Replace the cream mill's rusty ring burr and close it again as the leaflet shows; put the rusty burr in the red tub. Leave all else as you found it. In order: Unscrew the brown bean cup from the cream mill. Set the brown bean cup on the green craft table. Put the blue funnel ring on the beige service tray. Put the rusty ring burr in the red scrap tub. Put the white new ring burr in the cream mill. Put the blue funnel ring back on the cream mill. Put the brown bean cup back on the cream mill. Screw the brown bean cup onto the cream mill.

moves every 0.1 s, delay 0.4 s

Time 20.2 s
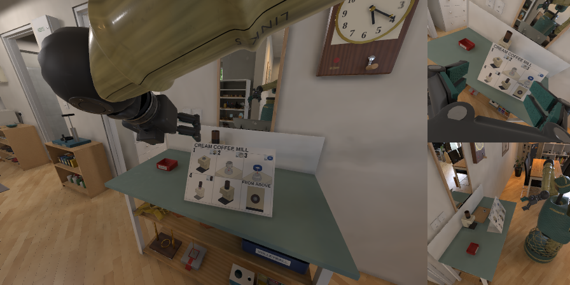C521 R473534341514556582599489491112e572473247 E533520

hold
R500499500
R500497500e500497500
R500493500e500493500
R499489500e500489500
R499487500e500486500
R500484500e500483500
R500480500e500481500
R500477500e501480500
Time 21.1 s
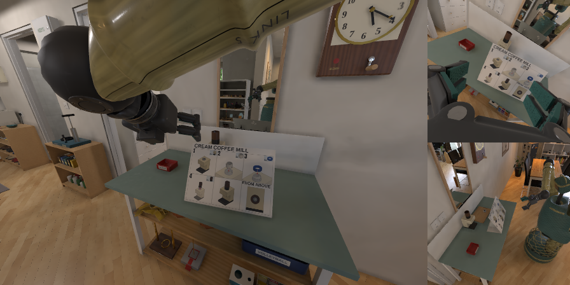C521 R473534341513556582599489491112e572473247 E533520

R500475500e501479499
R500477500e500479499
R500478500e500479499
R500480500e500480500
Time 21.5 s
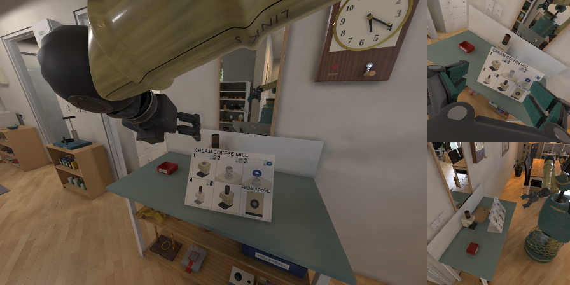C521 R473534341513556582599489491112e572473247 E533520

R500480500e500480500
R500480500e500480500
R500481500e500480500
R500481500e500480500
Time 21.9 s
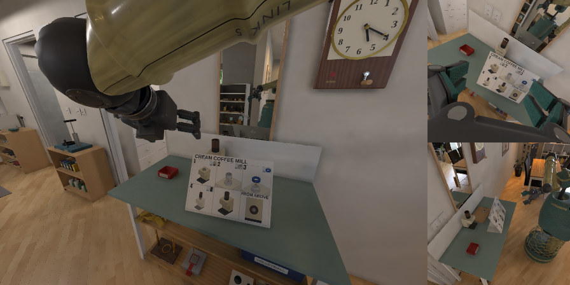C521 R473532341513556582599489491112e572473247 E533520

R499481500e500480501
R499479500e500480500
R500479500e500480500
R500480500e500479500
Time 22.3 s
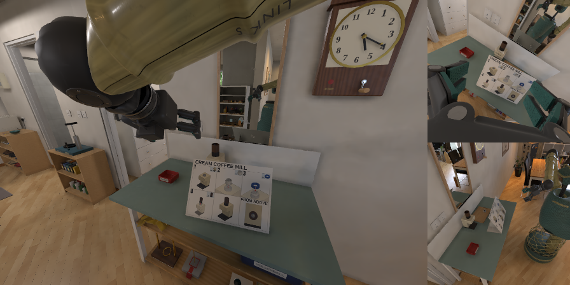C521 R473532341513556582599489491112e573473247 E533520

R500479500e500479500
R500480500e500479500
R500480500e500479500
R500479500e500479500
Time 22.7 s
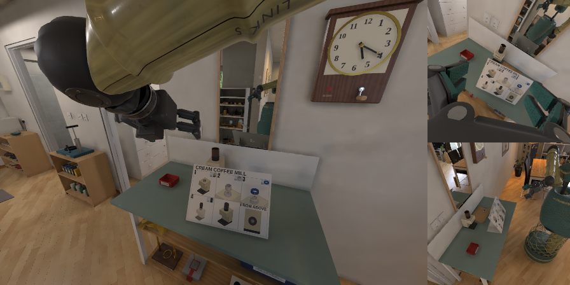C521 R473532341514556582599489491112e573473247 E533520

R500479500e500479500
R500480500e500479500
R500479500e500479500
R499479500e500479500
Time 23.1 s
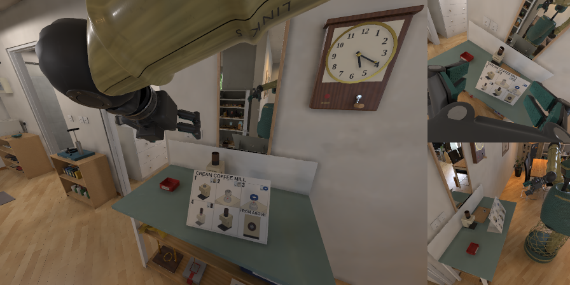C521 R473533341513556582599489491112e573473247 E533520

R499478500e500479500
R500479500e500479500
R500479500e500479500
R500479500e500479500
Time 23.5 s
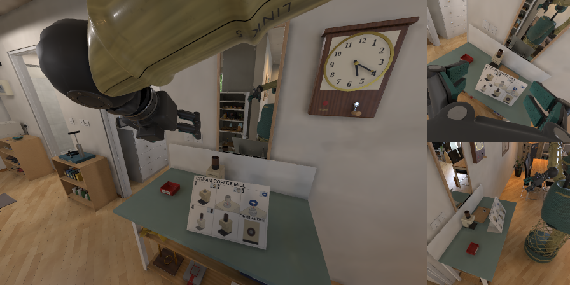C521 R473533341513556582599489491112e573473247 E533520

R500479500e500479500
R500479500e500479500
R500480500e500479500
R500479500e500479500
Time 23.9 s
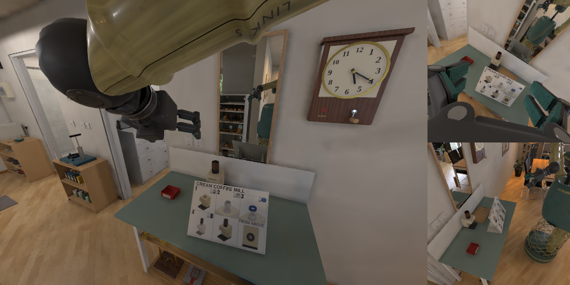C521 R473533341513556582599489491112e572473247 E533520

R500479500e500479500
R499479500e500479500
R499479500e500479500
R500479500e500479500
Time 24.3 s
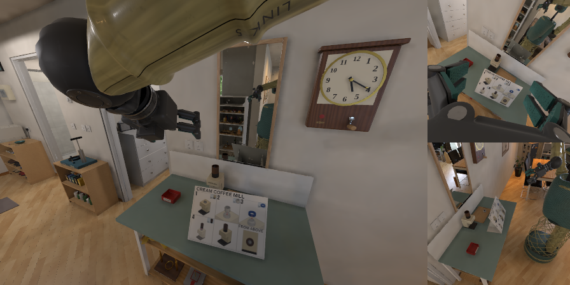C521 R473533341513556582599489491112e573473247 E533520

R500479500e500479500
R500480500e500479500
R500482500e500479501
R500485500e499480502
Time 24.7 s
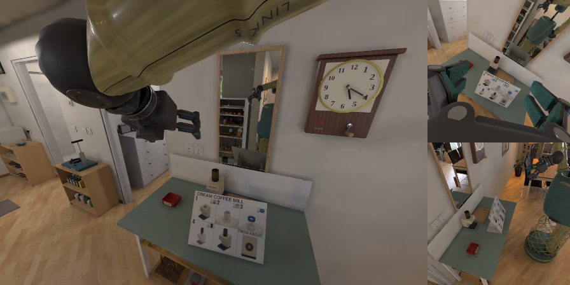C521 R473533341513556582599489491112e572472247 E533520

R500489500e499485501
R500492500e500491500
R500495500e500496500
hold
